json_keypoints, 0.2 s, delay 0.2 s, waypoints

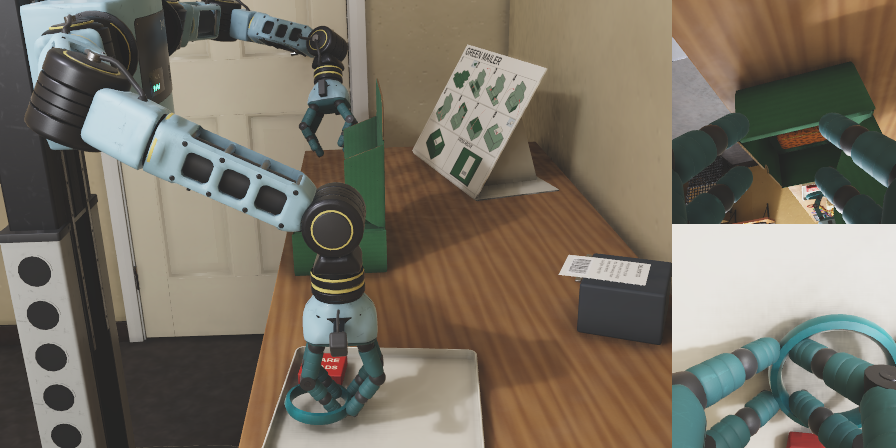R 429 -543 29, 0 0 -100, -100 -2 0, 4, tips 19 -9 130, 19 10 130, -19 10 131, -19 -10 131. L 398 202 141, 1 -57 -82, 97 -20 15, 40, tips 19 28 131, 19 -28 131, -19 -28 131, -19 28 131. Base. Camera 460 -1335 534, -4 94 -34, 100 2 -5
{"right": {"points": [428.5, -542.6, 149.3, 440.6, -542.4, 29.3, 417.0, -542.7, 29.2], "thumb": [19.1, -9.4, 129.8], "index": [18.6, 10.3, 130.2], "middle": [-18.6, 10.5, 130.7], "ring": [-18.6, -10.4, 130.5]}, "left": {"points": [396.6, 271.3, 238.8, 426.5, 196.4, 145.0, 368.8, 208.1, 136.2], "thumb": [19.0, 27.8, 131.2], "index": [18.6, -28.0, 131.0], "middle": [-18.6, -27.7, 131.1], "ring": [-18.6, 27.9, 130.9]}, "base": [0.0, 0.0, 0.000]}

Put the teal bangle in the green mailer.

{"right": {"points": [417.6, -493.3, 199.3, 427.7, -492.6, 79.3, 407.7, -493.0, 79.3], "thumb": [18.7, 1.1, 124.9], "index": [18.6, -6.2, 122.5], "middle": [-18.6, -7.3, 121.5], "ring": [-18.6, 7.6, 121.3]}, "left": {"points": [396.2, 271.9, 238.9, 426.5, 197.5, 144.9, 369.3, 209.3, 135.7], "thumb": [19.1, 27.9, 131.2], "index": [18.6, -26.7, 131.8], "middle": [-18.6, -27.6, 131.0], "ring": [-18.6, 28.0, 130.8]}, "base": [0.1, 0.0, 0.000]}
